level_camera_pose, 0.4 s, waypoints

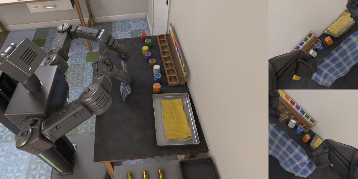R -102 844 712, 3 100 0, 100 -3 2, 0, tips 10 45 99, 18 38 104, 2 49 105, -10 38 102, -23 40 92. L -107 843 899, 3 100 0, -100 3 -2, 0, tips 15 -40 101, 19 -49 105, 7 -45 105, -11 -41 102, -23 -43 92. Base. Camera 998, -4 79 62, 100 5 0
R475711428503600500600497502000t500500500i500500500m500500500r500500500l500500500 L473711475503600500400503498000t500500500i500500500m500500500r500500500l500500500 B500500500

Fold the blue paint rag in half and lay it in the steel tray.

R481704414504600500600496503000t508525482i496478486m502488493 L480704461504600500400504498000t503473481i497521490m497512494
